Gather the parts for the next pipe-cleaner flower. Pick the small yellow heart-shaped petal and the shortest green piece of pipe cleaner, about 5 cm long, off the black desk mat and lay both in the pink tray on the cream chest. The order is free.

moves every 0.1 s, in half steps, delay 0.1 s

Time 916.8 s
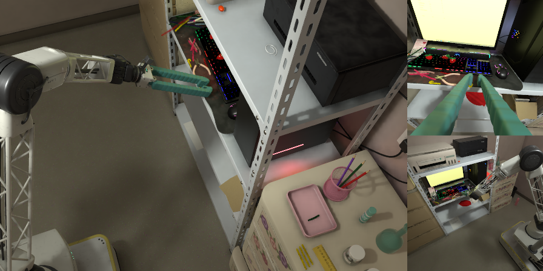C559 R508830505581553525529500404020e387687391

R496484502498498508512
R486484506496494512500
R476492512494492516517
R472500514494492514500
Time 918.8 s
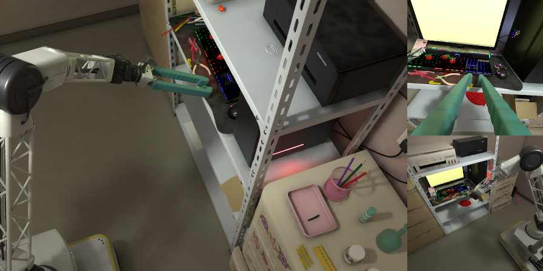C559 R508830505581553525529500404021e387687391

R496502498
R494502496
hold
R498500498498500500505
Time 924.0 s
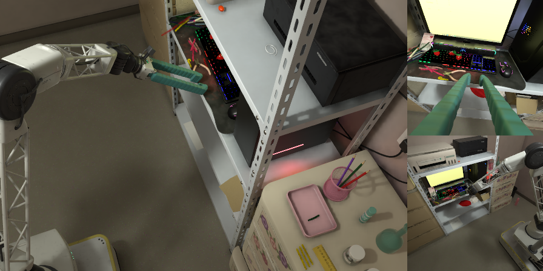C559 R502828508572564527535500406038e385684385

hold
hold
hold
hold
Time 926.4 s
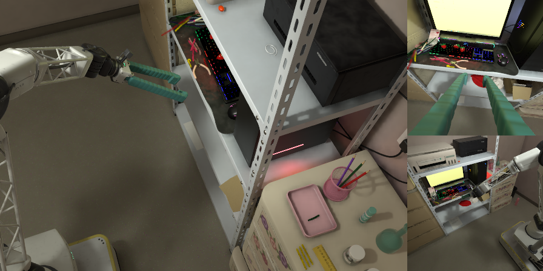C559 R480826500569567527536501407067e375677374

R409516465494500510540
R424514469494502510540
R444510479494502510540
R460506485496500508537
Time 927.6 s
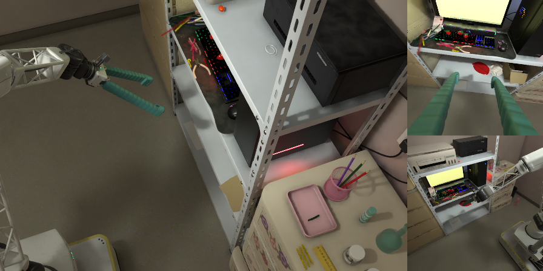C559 R454830492562575524536500407140e366673366

R449520555498498504500
R439524565496496506500
R431528573496496506500
R427528577498496506500
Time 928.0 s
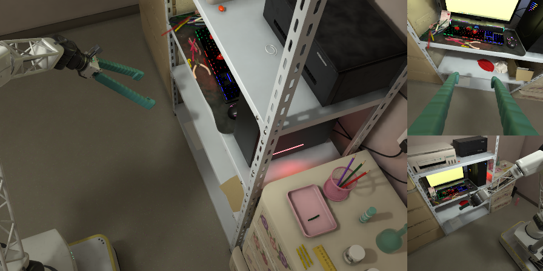C559 R442835504560577522537498407140e364677376

R427530579498496506500
R429528577498496506500
R427530577498496508500
R429528577500498508500
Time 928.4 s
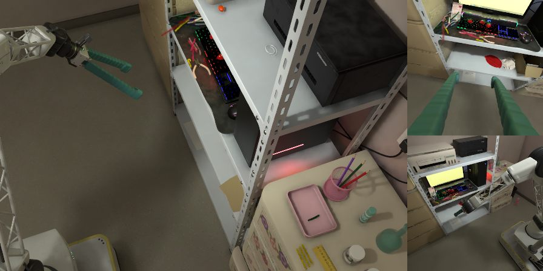C559 R427841520557580521539496408140e360683391

R429530577500498508500
R429530577500498508500
R427528577500496508500
R429528575500496508500
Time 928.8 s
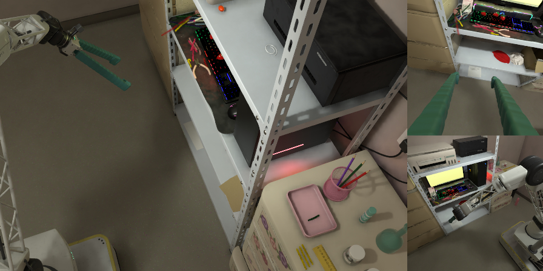C559 R413847535553582520539497408140e355692405

R431528575502498510500
R439524567502498508500
R447520557502498508500
R459514543
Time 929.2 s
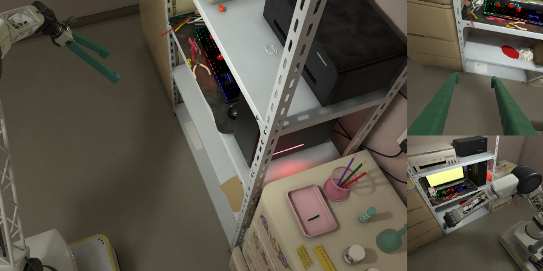C559 R397853552548586519540498408140e350700418

R474510528502498504500
R486506514
hold
R500498500
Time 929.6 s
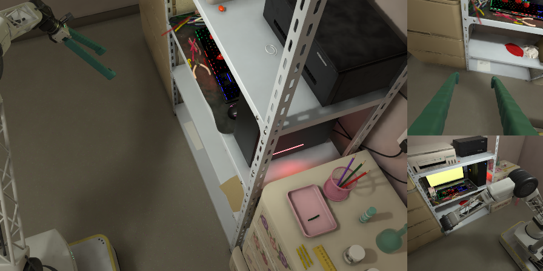C559 R392855557546586519540499408140e348705423

hold
hold
hold
hold
R502518496500502498500
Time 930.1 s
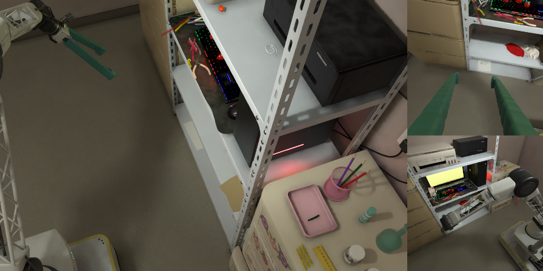C559 R392855557546586520541499409140e348704422

R502538492498506496500
R502562488494510494500
R504576484494512490500
R506594482494512488500
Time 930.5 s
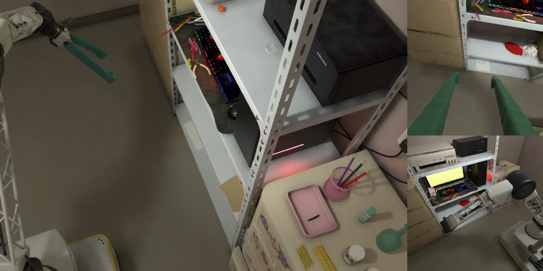C559 R393862555549586517537497407140e347708426

R504602478494512486500
R506608478494514484500
R504608478494512482500
R506608478496512482500
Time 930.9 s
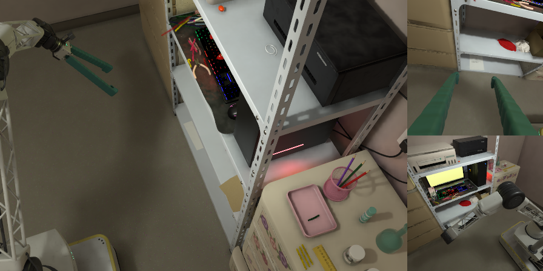C559 R394883551558581508527490404140e342721440

R506606478498510482500
R506606478498510482500
R504606476498508480500
R506606476500506480500
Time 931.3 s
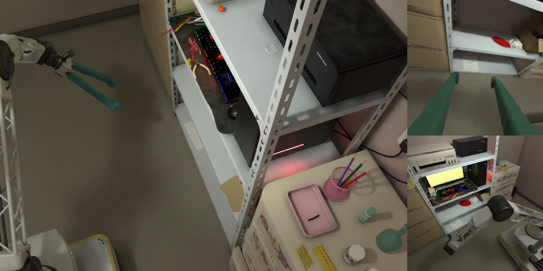C559 R395906547568573500518484403140e335740454

R506606474500506480500
R504606472502504480500
R504606472502504480500
R504604470504502480500
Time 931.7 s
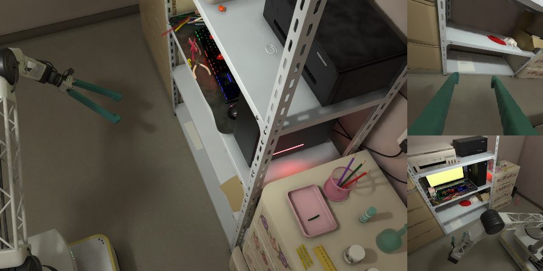C559 R396929541578563496510482402140e327762466

R504606470504500480500
R504604470504498478500
R506604468506498480500
R504604468508496480500
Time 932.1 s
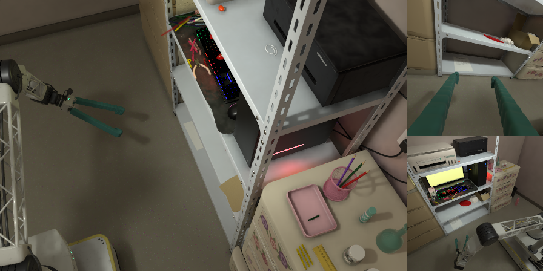C559 R397951535586551497507483402140e319787474

R502602468508494482500
R504604466508494482500
R506602466510494482500
R503604464510492484500
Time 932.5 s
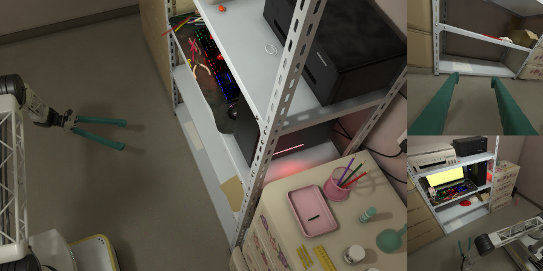C559 R398973528592539501507487401140e312814479

R501602462510490486500
R501600462510488486500
R503598462512488486500
R502588468512488490500
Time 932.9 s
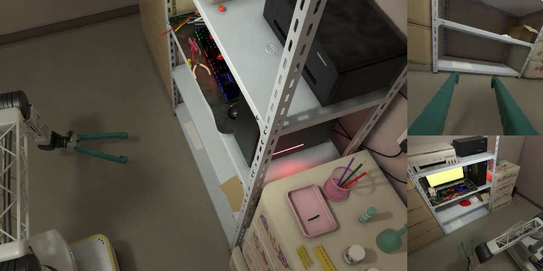C559 R399995521596527508511493401140e306842480

R502574472510488492500
R502554480508492496500
R502540484506494498500
R500518494
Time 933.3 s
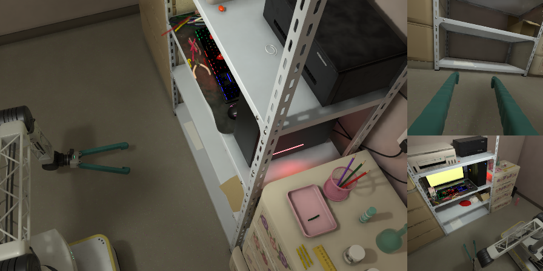C559 R399999515597520516517498401140e303864477

R500508496500498500500
hold
R500500500
hold
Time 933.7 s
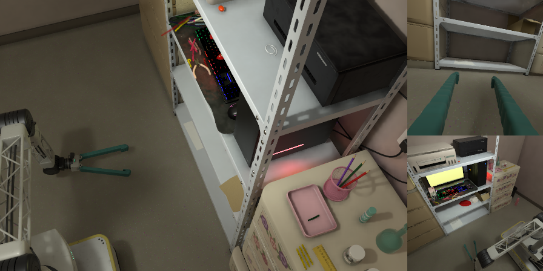C559 R399999513596519518519500402140e303867477

hold
R518498492506500500494
R538496481514498498482
R560496471520498498500
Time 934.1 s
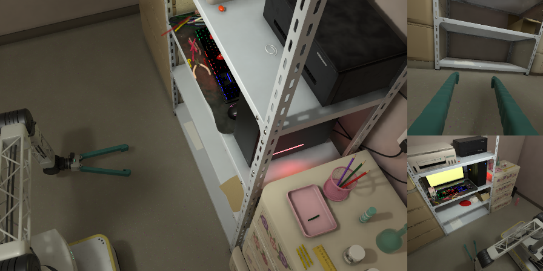C559 R400999513596519519519502402140e303867477

R574496465526498498467
R585494457530498500500
R593494453534496500460
R595494455536496503464
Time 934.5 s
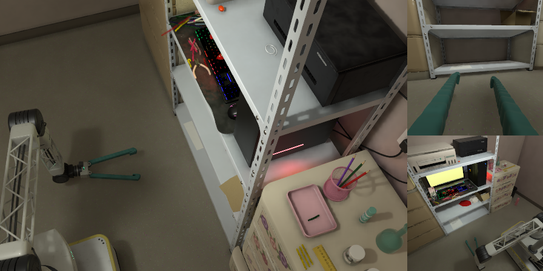C559 R415999506596514523520519404129e314869479

R595496455536498505460
R591496459534500506500
R587500461534500508465
R583502463534500510500
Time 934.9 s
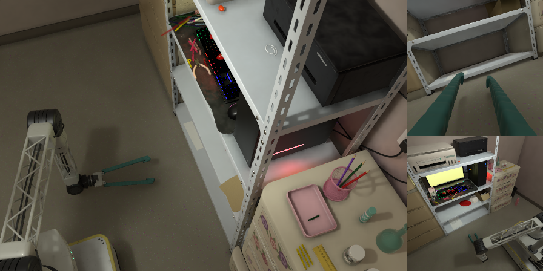C559 R435999497595512529521544413093e333872482

R582502467534500510481
R578504469534502510500
R576504471534502510500
R574504475534502512500
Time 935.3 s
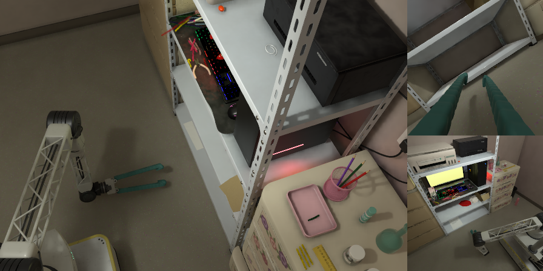C559 R452999490594512532516566426065e353874483

R572504477534502512500
R570506477534502512500
R568510477534502512500
R566508481534502512500
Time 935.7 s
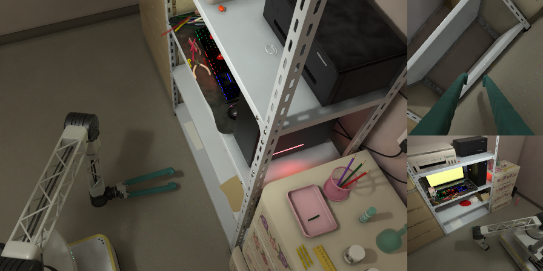C559 R468999485594512533508583445065e373876481

R564508483534502512500
R564508483534502512500
R564510483534502512500
R562510483534502512500
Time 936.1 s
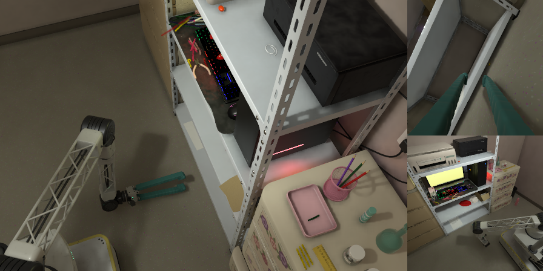C559 R480999482593512534501594465065e390879477

R558508483532502510500
R550506487528500508500
R540506489522500508500
R522504494514500504500
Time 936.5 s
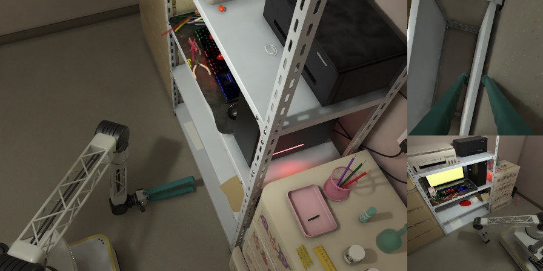C559 R493999478593511534493599488065e406882472

hold
hold
R500498500
hold
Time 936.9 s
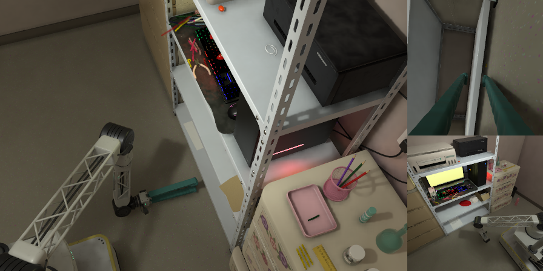C559 R497999477593510535490599497065e409883471

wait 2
R504500500
R508502498
R510504496
R510504496500500498500
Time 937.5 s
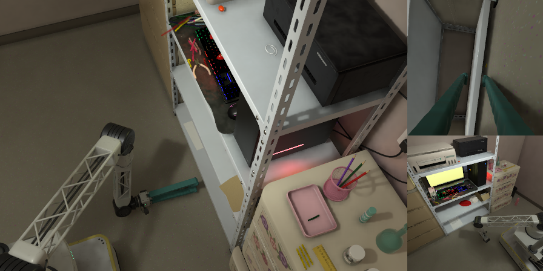C559 R498999477593510535490599496065e410883471

R512502498
R512502498500500498497
R510502498
R508504496
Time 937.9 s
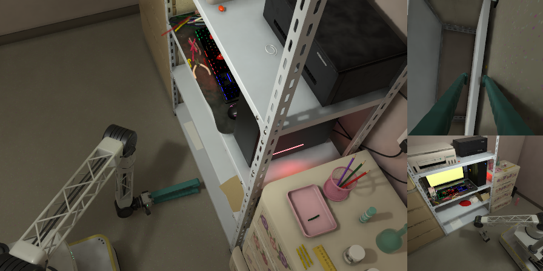C559 R500999476593509535492600496065e413885469

R510502496502498500500
R510504496502498498500
R510504498
R510502498500500498500
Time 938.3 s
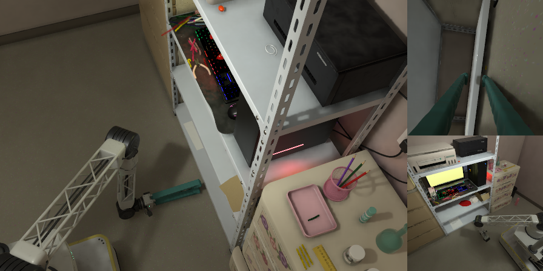C559 R502999476593508536492600497062e416887468

R512502496
R510504496500500500497
R508504498502500498500
R508504498
